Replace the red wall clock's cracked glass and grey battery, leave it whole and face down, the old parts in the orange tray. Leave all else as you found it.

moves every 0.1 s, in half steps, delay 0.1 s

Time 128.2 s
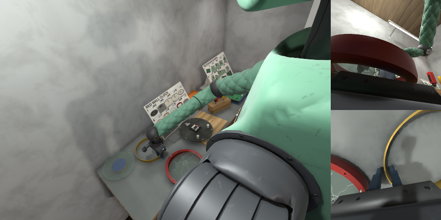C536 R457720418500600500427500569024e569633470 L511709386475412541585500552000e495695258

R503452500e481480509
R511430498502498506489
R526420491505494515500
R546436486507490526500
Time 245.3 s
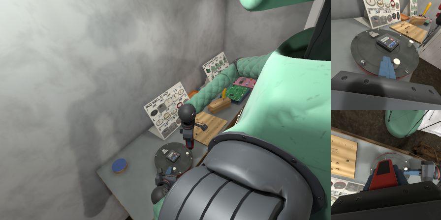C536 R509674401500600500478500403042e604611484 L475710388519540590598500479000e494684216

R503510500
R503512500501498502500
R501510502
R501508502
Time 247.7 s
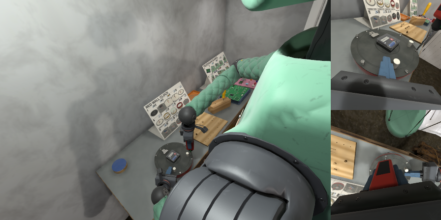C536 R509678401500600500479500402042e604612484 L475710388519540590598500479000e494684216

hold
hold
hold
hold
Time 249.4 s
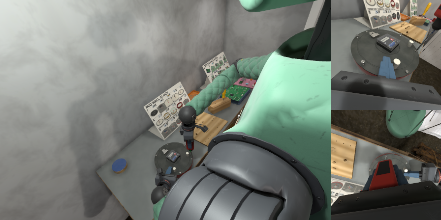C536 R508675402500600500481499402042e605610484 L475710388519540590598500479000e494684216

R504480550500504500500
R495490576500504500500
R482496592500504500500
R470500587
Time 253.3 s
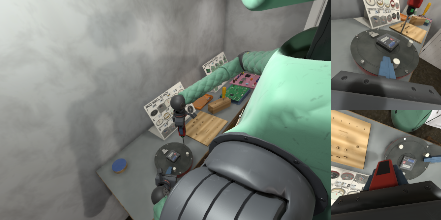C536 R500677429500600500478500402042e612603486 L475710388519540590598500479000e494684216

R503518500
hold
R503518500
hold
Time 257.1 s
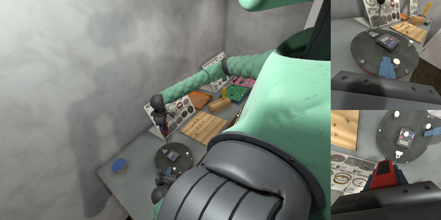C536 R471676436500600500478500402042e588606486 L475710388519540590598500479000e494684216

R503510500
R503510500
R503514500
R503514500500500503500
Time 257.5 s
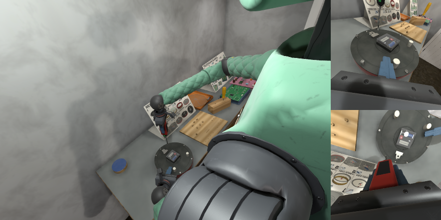C536 R471676435500600500478500402042e587607486 L475710388519540590598501479000e494684216

R503516500
hold
R503516500
R503516500
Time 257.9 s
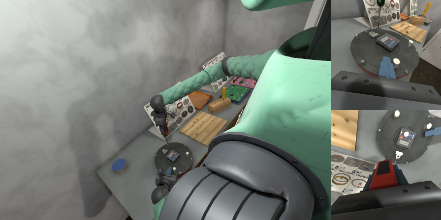C536 R471677435500600500478500402042e587607486 L475710388519540590598500479000e494684216

R503516500
R503516500
R503516500
R503516500
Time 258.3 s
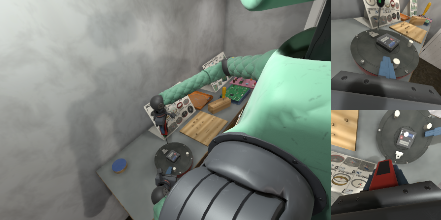C536 R471677435500600500478500402042e587607486 L475710388519540590598500479000e494684216

R503516500
R503516500
R503516500
R503516500
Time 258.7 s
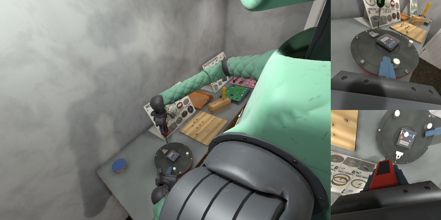C536 R471677435500600500478500402042e587607486 L475710388519540590598500479000e494684216

R503516500
R503516500
hold
R503516500
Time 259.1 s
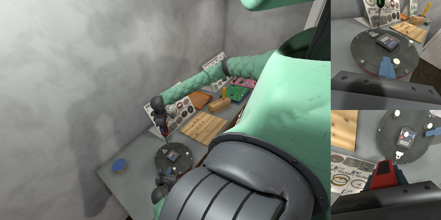C536 R471678435500600500478500402042e587607486 L475710388519540590598500479000e494684216

hold
R503516500
hold
hold
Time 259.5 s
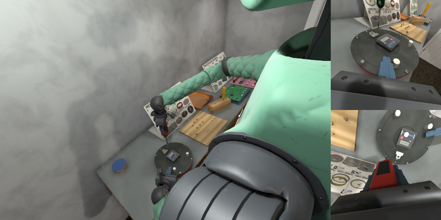C536 R471678435500600500479500402042e587607486 L475710388519540590598500479000e494684216

hold
hold
hold
hold
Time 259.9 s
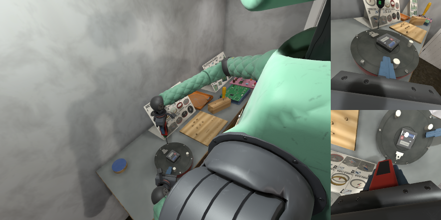C536 R471678435500600500480500402042e587607486 L475710388519540590598500479000e494684216

hold
R503508500500500503500
R503500500500496503500
R503484500
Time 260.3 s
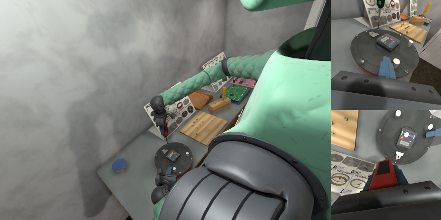C536 R471678436500600500481500402042e588607486 L475710388519540590598500479000e494684216

R499468498e479486503
R481464487501502502500
R459478472500504500500
R441490453500504500500
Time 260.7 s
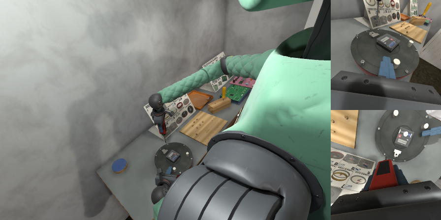C536 R468673434499600500480500402042e586605486 L475710388519540590598500479000e494684216

R435496437500504500500
R444500429
R461502431
R480506449
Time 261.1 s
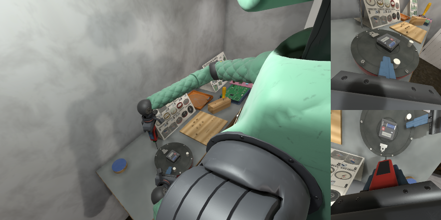C536 R453673418500600500478500402042e565610481 L475710388519540590598500479000e495684216

R490508467
R497506484
hold
hold
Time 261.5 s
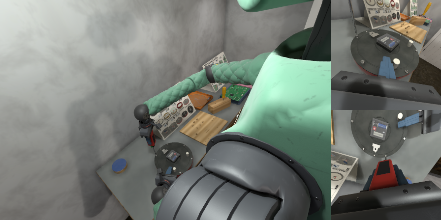C536 R452674414500600500478500402042e561612480 L475710388519540590598501479000e495684216

hold
hold
R503498500
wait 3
R504504502
R504508502
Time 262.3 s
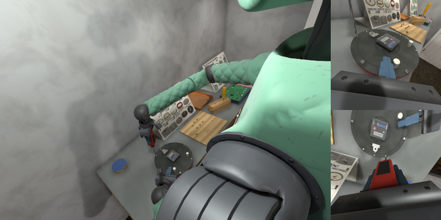C536 R452675414500600500478500402042e561612480 L475710388519540590598500479000e495684216

R504510502
R503510500
R503510500503500500500
R503512500
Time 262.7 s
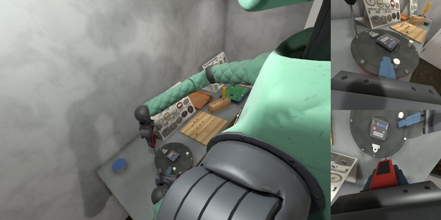C536 R452676414500600500478500402042e562612479 L475710388519540590598500479000e495684216

R504514502
R504516502
hold
hold
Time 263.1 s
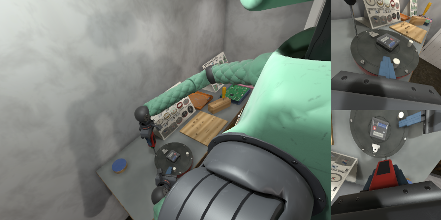C536 R452676414500600500478500402042e561612479 L475710388519540590598501479000e495684216

R503516503
R504518502
R504518502501500502500
hold
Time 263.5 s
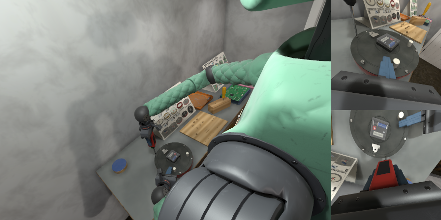C536 R452677414500600500478500402042e561613479 L475710388519540590598500479000e494684216

hold
hold
R503516500
R503516500
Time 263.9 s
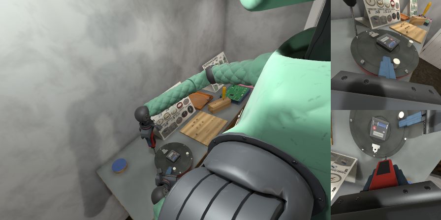C536 R452677414500600500478500402042e561613479 L475710388519540590598500479000e494684216

R504516502
R504516502
R504516502
hold
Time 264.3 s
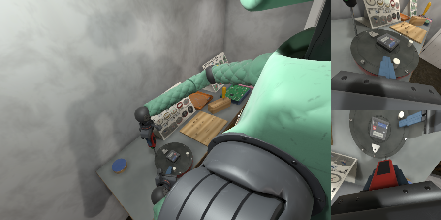C536 R452678414500600500478500402042e561613479 L475710388519540590598500479000e494684216

R503516500
R503516500
R504516502
R504516502
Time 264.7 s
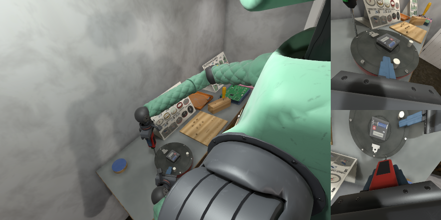C536 R452678414500600500478500402042e561613479 L475710388519540590598500479000e494684216

hold
hold
hold
hold
hold
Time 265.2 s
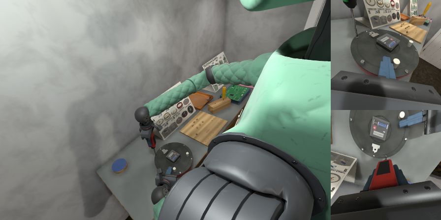C536 R452678414500600500480500402042e561613479 L475710388519540590598500479000e494684216

hold
hold
R504510502501500502500
R504500502501496502500
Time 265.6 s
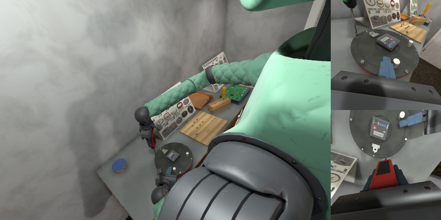C536 R452678414500600500480500402042e561613479 L475710388519540590598500479000e494684216

R503484500
R503470497
R503466473501502502500
R504478446500504500500
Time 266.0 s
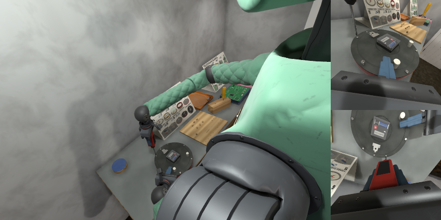C536 R452674413499600501481500402042e560611479 L475710388519540590598500479000e495684216

R511488424500504500500
R522496412500504500500
R536500413
R542502429
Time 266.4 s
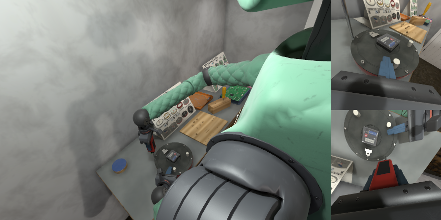C536 R453672398499600501478500402042e555614476 L475710388519540590598500479000e495684216

R536506450
R525510471
R514508488
hold
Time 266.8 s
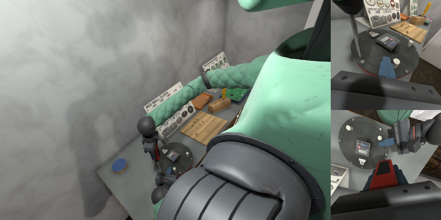C536 R460674387499600501478501402042e553618474 L475710388519540590598501479000e495684216

hold
hold
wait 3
R503504500
R503508500
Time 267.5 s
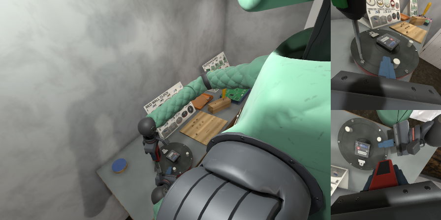C536 R460674386499600501478500402042e553619474 L475710388519540590598500479000e495684216

R503510500
R503510500
R501510502
R501512502500500500500
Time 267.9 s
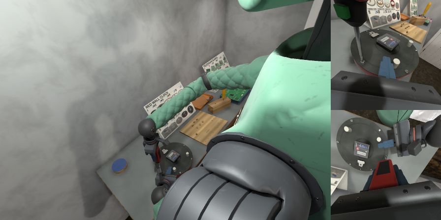C536 R460676386500600500478500402042e553619473 L475710388519540590598500479000e495684216

R501516502
hold
R504518502
hold
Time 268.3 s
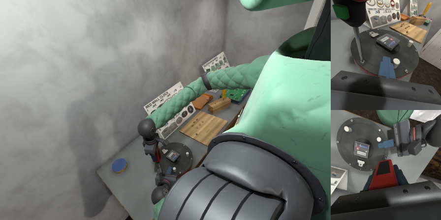C536 R460676386500600500478500402042e553619473 L475710388519540590598501479000e495684216

R503518500
hold
R503518500
R504518502
